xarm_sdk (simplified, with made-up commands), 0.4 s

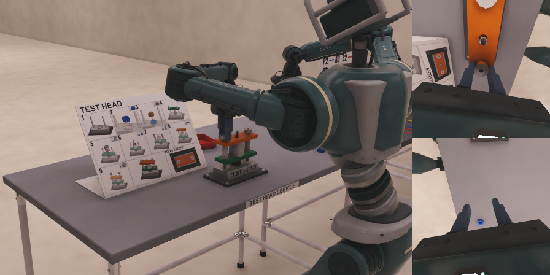R 422 -229 187, 0 0 -100, 98 18 0, 46. L 455 61 156, 0 0 -100, -99 17 0, 28. Base. Camera -645 1149 628, 71 -64 -30, -67 -74 0
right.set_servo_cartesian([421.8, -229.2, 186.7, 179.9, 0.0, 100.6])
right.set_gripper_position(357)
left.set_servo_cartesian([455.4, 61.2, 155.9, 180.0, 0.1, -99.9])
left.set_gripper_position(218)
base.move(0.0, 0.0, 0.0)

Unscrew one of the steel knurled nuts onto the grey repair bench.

right.set_servo_cartesian([421.9, -229.7, 186.4, 179.9, 0.0, 99.9])
left.set_servo_cartesian([455.4, 61.1, 155.9, 180.0, 0.1, -45.0])
left.set_gripper_position(4)
base.move(-0.1, 0.0, 0.0)
